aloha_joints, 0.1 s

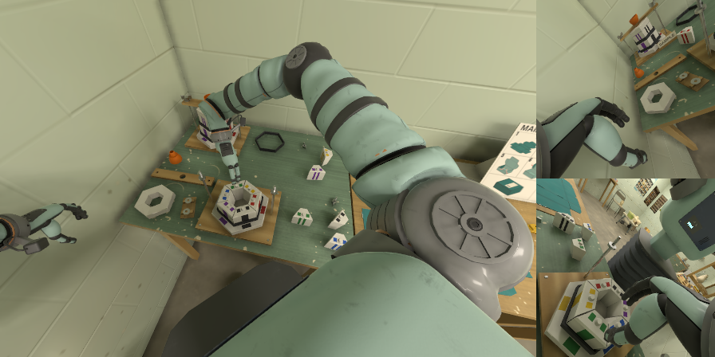R joints 101 37 -122 68 -58 98 9, 458 -159 173, -1 0 -100, -97 24 1, 50, tips 13 8 104, 18 70 105, 4 70 105. L joints 30 57 -23 114 76 -84 47, 487 260 192, 0 0 -100, -94 34 0, 50, tips 13 -8 105, 17 -71 106, 4 -71 105. Torso joints 303. Base. Head -33 50. Camera 93 -40 644, 49 -35 -80, -54 -84 4
[0.524, 0.995, -0.394, 1.982, 1.326, -1.475, 0.829, 0.62, 0.013, -0.008, 0.105, 0.017, -0.071, 0.106, 0.004, -0.071, 0.105, 1.754, 0.640, -2.125, 1.188, -1.017, 1.716, 0.160, 0.62, 0.013, 0.008, 0.104, 0.018, 0.070, 0.105, 0.004, 0.070, 0.105, 0.303, 0.000, 0.000, 0.000, -0.568, 0.869]

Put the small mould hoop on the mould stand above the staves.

[0.524, 0.995, -0.393, 1.983, 1.326, -1.475, 0.829, 0.63, 0.012, -0.007, 0.104, 0.017, -0.071, 0.106, 0.004, -0.071, 0.105, 1.758, 0.642, -2.124, 1.191, -1.017, 1.721, 0.159, 0.63, 0.013, 0.007, 0.104, 0.018, 0.071, 0.105, 0.004, 0.071, 0.105, 0.303, 0.000, 0.000, 0.000, -0.567, 0.869]
